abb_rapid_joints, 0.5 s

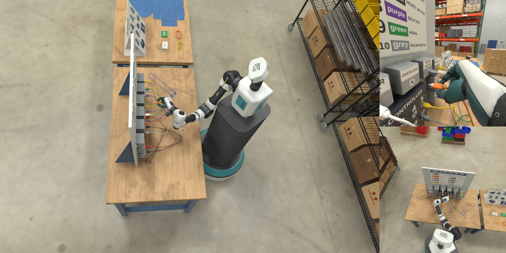R joints 31 -1 86 -81 -95 103, 499 -398 291, 37 -69 -62, -49 -71 50, 3, tips 15 34 124, 16 60 125, 6 45 65, -10 42 58, -22 41 53. Torso joints 359. Base. Camera 1130 434 1968, -37 -29 -88, -77 62 12
MoveAbsJ [30.9,-1.2,85.9,-80.9,-94.8,103.1], vmax, fine, tool0;
g_MoveTo 3.3;
Set_thumb [14.8,33.9,124.5];
Set_index [15.7,59.7,125.1];
Set_middle [6.3,44.7,65.1];
Set_ring [-10.2,42.1,58.1];
Set_little [-21.6,41.0,52.6];
Set_torso [359.4];
Set_base [0.0,0.0,0.0];

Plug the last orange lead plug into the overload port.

MoveAbsJ [35.6,2.6,76.4,-77.0,-93.1,107.8], vmax, fine, tool0;
g_MoveTo 0.1;
Set_thumb [16.1,43.6,121.5];
Set_index [17.6,51.0,122.3];
Set_middle [6.3,44.7,63.1];
Set_ring [-10.2,43.1,56.1];
Set_little [-21.7,42.0,51.4];
